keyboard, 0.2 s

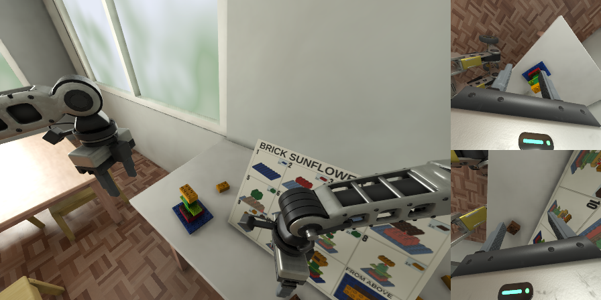R 124 438 158, 0 100 0, 13 0 99, 87. L -252 289 284, 0 100 1, 16 -1 99, 55. Base. Camera 1258, 0 57 82, 100 0 0

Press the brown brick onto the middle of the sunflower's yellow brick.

R> d7 f1 s11 q6 j2 x31
